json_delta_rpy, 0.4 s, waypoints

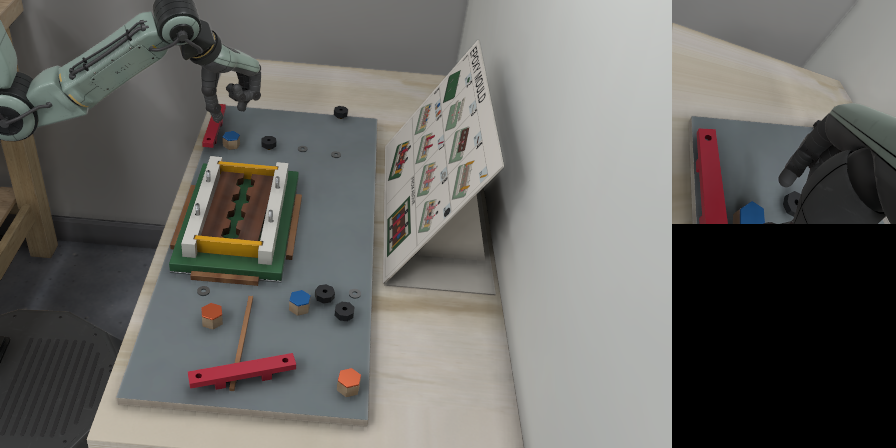R 520 148 106, 1 -1 -100, 69 72 0, 24, tips 20 26 148, 20 86 150, 8 52 90, -13 48 80. Base. Camera 681 -1146 892, 4 77 -64, 100 0 7

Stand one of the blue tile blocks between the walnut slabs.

{"arm": {"position": {"x": 2.4, "y": 3.5, "z": -42.4}, "rotation": {"roll": 0.4, "pitch": 0.3, "yaw": 1.1}, "thumb": {"thumb_x": 0.1, "thumb_y": -0.4, "thumb_z": 0.5}, "index": {"index_x": -0.1, "index_y": 0.0, "index_z": 0.0}, "middle": {"middle_x": 0.0, "middle_y": 0.1, "middle_z": 0.2}, "ring": {"ring_x": 0.0, "ring_y": 0.0, "ring_z": 0.1}}, "base": {"forward": 0.1, "left": 0.0, "turn_left": 0.0}}
